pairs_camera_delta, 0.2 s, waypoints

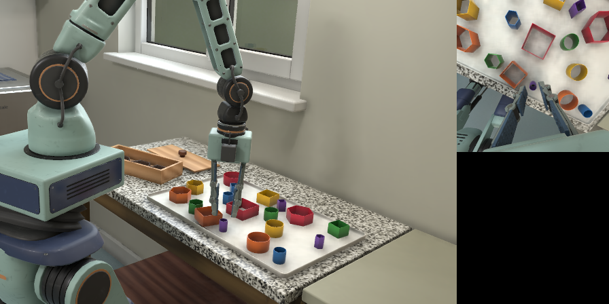R -8 129 1198, -8 95 31, 99 9 -5, 31. Base. Camera 557, 6 -95 -31

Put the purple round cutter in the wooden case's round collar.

position x=-1 y=+12 z=+2 | base forward=+0 left=+0 turn_left=+0.0
